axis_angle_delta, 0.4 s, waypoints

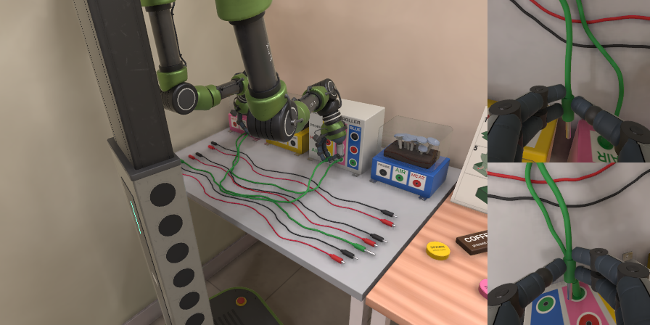R 488 -30 87, 3 22 -97, -12 97 22, 5, tips 0 -11 144, 12 11 146, -12 12 146. L 399 355 84, 8 -7 -99, -33 94 -10, 5, tips 0 11 143, 12 -11 146, -12 -12 147. Base. Camera -267 -834 701, 41 77 -49, 86 -51 -10

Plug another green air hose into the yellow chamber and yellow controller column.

right position: 0.9 6.2 -3.6; rotation: 0.14 -0.11 0.98 11.2; gripper: 0.0; thumb: 0.0 1.9 -0.9; index: 0.0 -1.5 -0.7; middle: 0.0 -1.7 -0.8
left position: 3.0 -4.9 -3.2; rotation: -0.04 -0.08 -1.00 11.2; gripper: 0.0; thumb: 0.0 -1.8 -0.9; index: 0.0 1.6 -0.7; middle: 0.0 1.8 -0.8
base: 0.1 0.0 0.0
